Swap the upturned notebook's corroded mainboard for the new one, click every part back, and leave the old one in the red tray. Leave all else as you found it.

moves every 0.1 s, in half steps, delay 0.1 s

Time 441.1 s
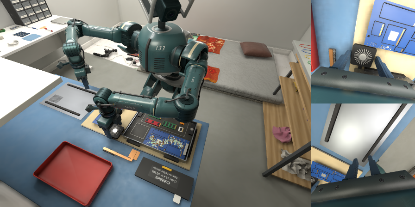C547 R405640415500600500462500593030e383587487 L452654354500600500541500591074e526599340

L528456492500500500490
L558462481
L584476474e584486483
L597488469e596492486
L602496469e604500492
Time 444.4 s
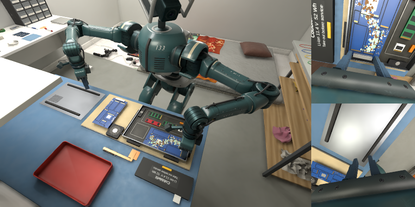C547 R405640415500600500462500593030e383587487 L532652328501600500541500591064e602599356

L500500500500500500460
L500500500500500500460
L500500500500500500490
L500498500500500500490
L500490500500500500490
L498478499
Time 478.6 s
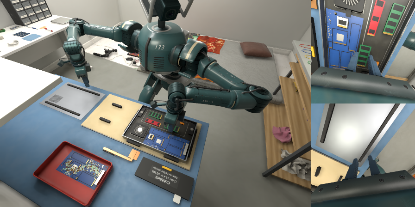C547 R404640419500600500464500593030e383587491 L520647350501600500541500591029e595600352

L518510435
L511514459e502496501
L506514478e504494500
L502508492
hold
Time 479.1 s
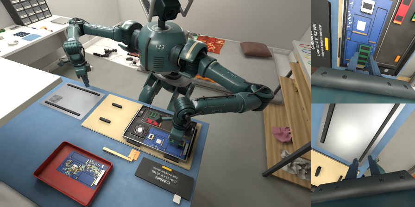C547 R404640419500600500464500593030e383587491 L524649335501600500541500591029e597600354

hold
hold
L500502500
L499506502
L499510502
L500510500
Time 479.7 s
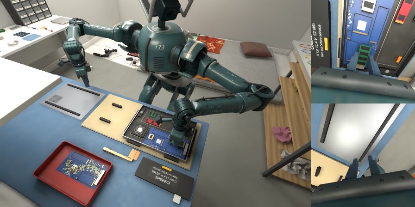C547 R404640419500600500464500593030e383587491 L524651335501600500541500591029e597600354

L500508500
L500508500
L500508500
L500510500
L500514500
L501516498
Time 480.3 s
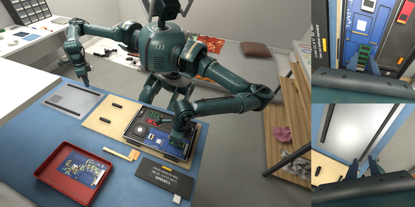C547 R404640419500600500464500593030e383587491 L524652335500600499541500591029e597600354

hold
L502516501
hold
hold
L500510500501500498510
L502504501501500498507
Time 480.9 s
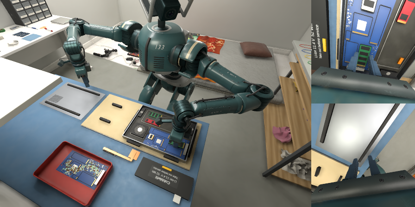C547 R404640419500600500464500593030e383587491 L524652335500600500541500591029e597600354

L503504504
hold
L502502501500500500500
hold
hold
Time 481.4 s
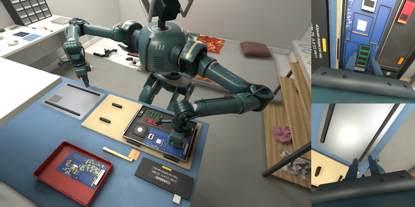C547 R404640419500600500464500593030e383587491 L524652335501600500541500591036e597600354

hold
L500492500
L499482502500498500500
L490474511500490500500
L481476522500478500540
L476484526500464500540
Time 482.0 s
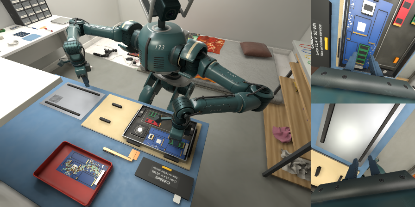C547 R404640419500600500464500593030e383587491 L522649337501600500536500593036e596600353

L478492527500452500540
L475496530500444500539
L473498534500440500500
L469500536500440500500
L467500540502440501500
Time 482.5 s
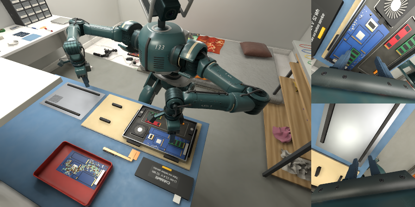C547 R404640419500600500464500593030e383587491 L516647345501600499488501599077e591600349

L465500541502440501500e469496481
L464500543499440502500
L465500541499440502500
L467502540500440500500
L469502536500440500500
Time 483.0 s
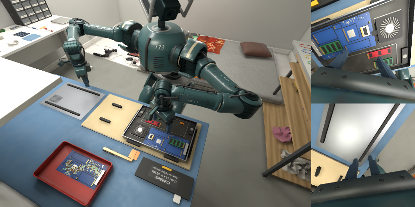C547 R404640419500600500464500593030e383587491 L507647356500600500437501578085e582600344

L473504534500442500500
L475504530502450501500
L475508528502460501500
L480512524500478500500
L484516519
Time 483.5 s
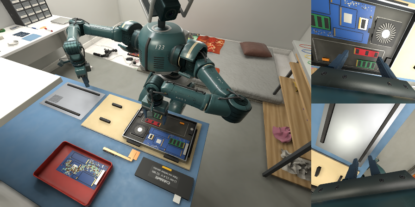C547 R404640419500600500464500593030e383587491 L500648365501600500410501543085e571601341

L493512510
L498506504
hold
hold
L501502498502500501500
L504506497
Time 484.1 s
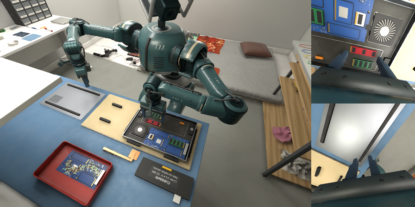C547 R404640419500600500464500593030e383587491 L498650367501600500409501542085e568602340

L504510497
L501512498
L500512500
L500510500
hold
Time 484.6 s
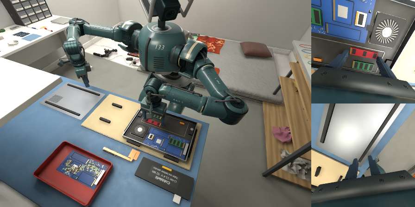C547 R404640419500600500464500593030e383587491 L499653366500600501409500542085e569603340

hold
hold
L500500500500500500460
L500500500500500500460
L500500500500500500460
L500500500500500500490
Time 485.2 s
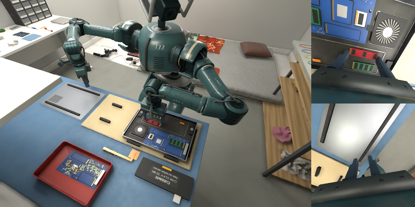C547 R404640419500600500464500593030e383587491 L499653366500600501409500542079e569604340

L500494500500500500490e503492499
L500480500500500500490e505484498
L506472487
L518470467
L531476446
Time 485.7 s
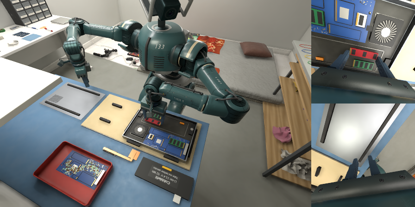C547 R404640419500600500464500593030e383587491 L499650366500600501409500542079e570601340

L540490431502498501500
L538506436
L525516457
L513516477
L506508492498500499500
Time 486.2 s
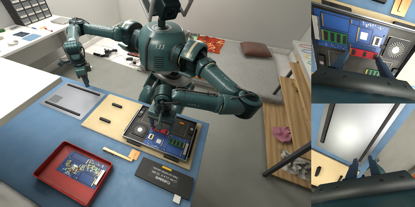C547 R404640419500600500464500593030e383587491 L507649351500600502409499541079e583600345

L501502498
hold
hold
L500502500
L499506502
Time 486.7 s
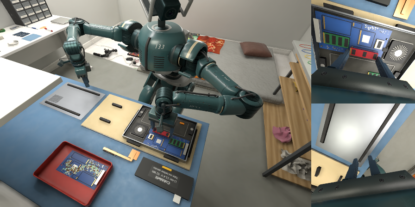C547 R404640419500600500464500593030e383587491 L508650350500600501409500541079e583601345

L499510502
L500512500
L500510500
L500508500
L500508500
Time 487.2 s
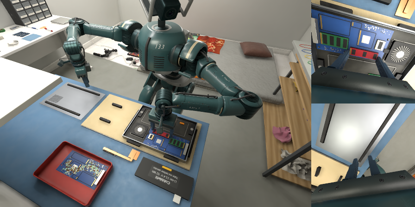C547 R404640419500600500464500593030e383587491 L508652350500600501409500541079e583601345

L500512500
L500516500
L500518500
hold
hold
L500512500500500500510
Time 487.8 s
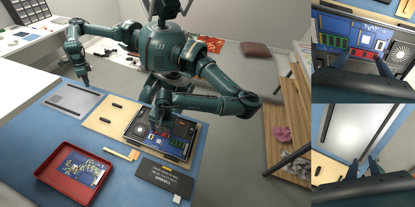C547 R404640419500600500464500593030e383587491 L508652350500600501409500541079e583602345

L500506500500500500506
L500504500
hold
L500502500502500501500
hold
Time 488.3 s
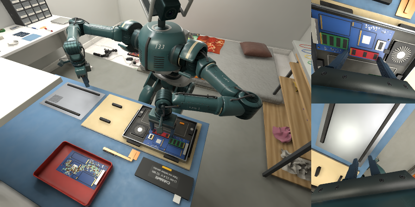C547 R404640419500600500464500593030e383587491 L508653350501600500409500541085e583602345

hold
hold
L500490500
L498480504500500500488
L493474514
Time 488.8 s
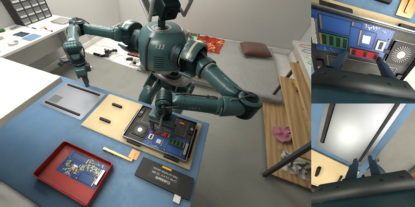C547 R404640419500600500464500593030e383587491 L508652350500600501409500541085e583602345

L486474529
L476482555
L468492576e450492480
L467502577
L472508568
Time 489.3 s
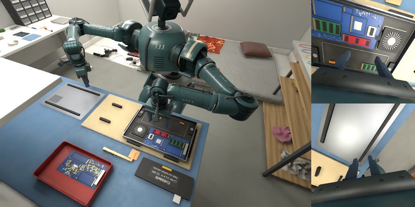C547 R404640419500600500464500593030e383587491 L503647361500600501409500541073e576600342

L481516549
L489518528
L495512511
hold
hold
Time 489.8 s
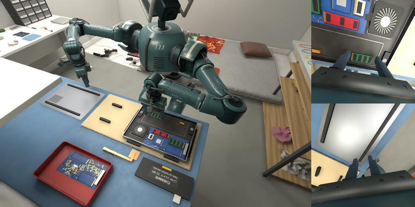C547 R404640419500600500464500593030e383587491 L499650372500600501409500541073e567601340

hold
hold
L501508498
L501514498
L501516498
L500514500
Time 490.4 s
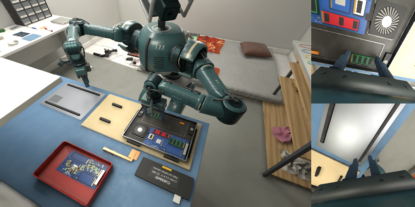C547 R404640419500600500464500593030e383588491 L499652372500600501409500541073e567602340

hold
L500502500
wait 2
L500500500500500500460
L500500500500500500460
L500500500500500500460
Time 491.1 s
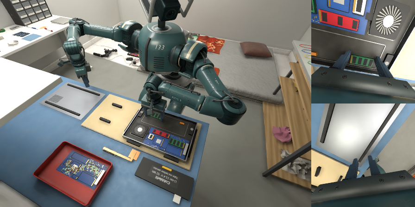C547 R404640419500600500464500593030e383588491 L499653372500600501409500541071e567603340

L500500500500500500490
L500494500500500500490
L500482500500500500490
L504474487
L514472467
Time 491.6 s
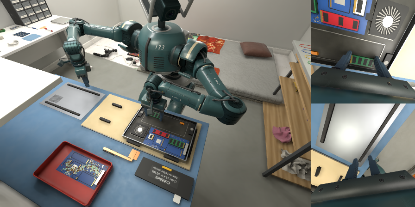C547 R404640419500600500464500593030e383588491 L499652372500600501409500541067e567602340

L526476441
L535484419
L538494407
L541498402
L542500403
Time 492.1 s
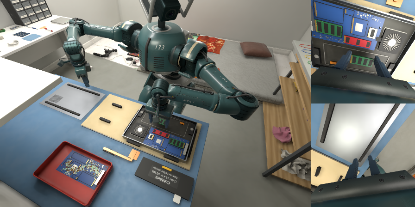C547 R404640419500600500464500593030e383588491 L506647355500600502409499541067e580600344

L542502403
L538502407
L537504414
L528508432
L517514455
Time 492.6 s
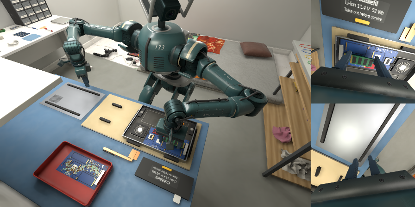C547 R404640419500600500464500593030e383588491 L516647329500600502409499541067e589600348

L509514476e504492500
Le503496504
L501500498
hold
hold
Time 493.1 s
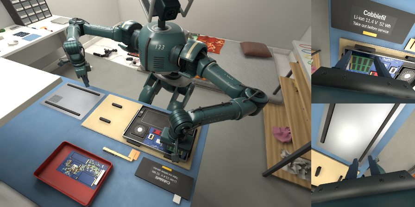C547 R404640419500600500464500593030e383587491 L519649323500600501409500541067e589600348

hold
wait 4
L497500501
L496502503
hold
L499504502
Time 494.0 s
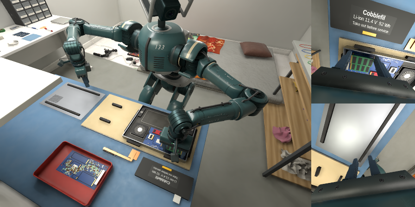C547 R404640419500600500464500593030e383587491 L518650323500600501409500541067e589600348

L500510500
L500514500
L501512498
L500510500
L500508500
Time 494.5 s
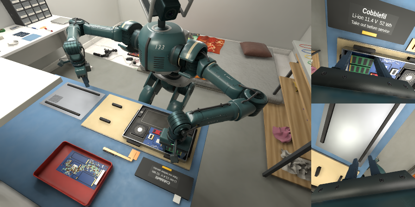C547 R404640419500600500464500593030e383587491 L518652323500600501409500541067e589601348

L500510500
L500514500
L500518500
hold
hold
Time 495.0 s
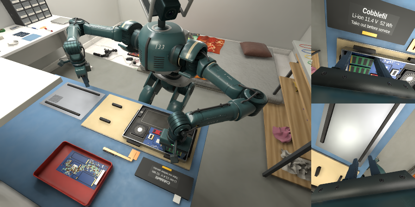C547 R404640419500600500464500593030e383587491 L518653323500600501409500541067e589601348

L500516500
hold
L500516500501500498510
L500510500501500498506
L503504499
hold
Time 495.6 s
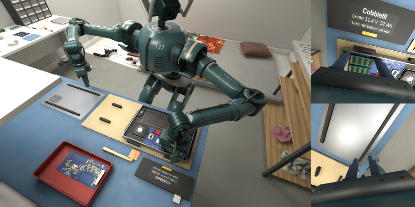C547 R404640419500600500464500593030e383587491 L518653323500600501409500541073e589601348

hold
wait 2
L502492501
L503482504501500498460
L507474519505500498460
L514474540511500496460
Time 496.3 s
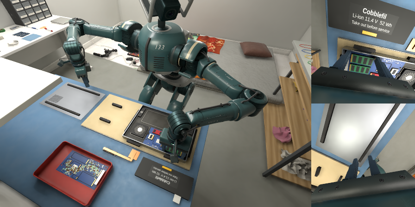C547 R404640419500600500464500593030e383587491 L518651324501600502409500541069e589601348

L524482569522500491500
L535492594534500485500
L537496607536500484500
L537498607536500486500
L536502600534498485500
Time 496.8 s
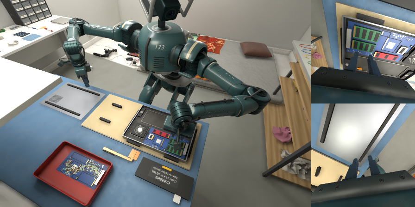C547 R404640419500600500464500593030e383587491 L527646346511596526409500541029e594601351

L534506587531498486500
L523512562522500491500
L512516535
L506512516
hold
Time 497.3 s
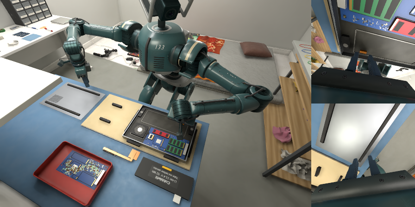C547 R404640419500600500464500593030e383587491 L533649363519588543409500541029e597601354

hold
hold
L500506500
L503514499498500499500
L503516499
L500512500
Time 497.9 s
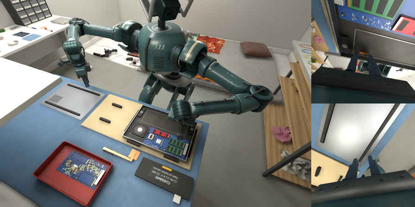C547 R404640419500600500464500593030e383587491 L533651363519588543409500541029e597602354

L500506500
L500502500
hold
hold
L500500500499500502472
hold
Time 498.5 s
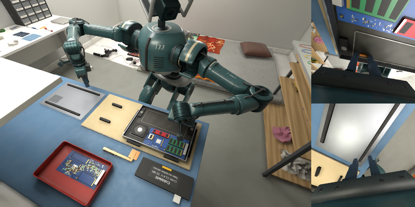C547 R404640419500600500464500593030e383587491 L534652363519589542409500541029e597602354

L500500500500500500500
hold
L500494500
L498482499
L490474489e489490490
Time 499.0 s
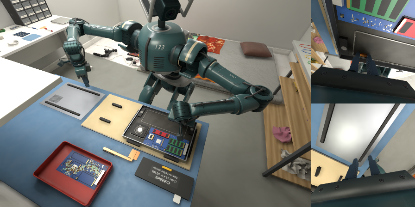C547 R404640419500600500464500593030e383587491 L534652363519589542409500541021e598602354

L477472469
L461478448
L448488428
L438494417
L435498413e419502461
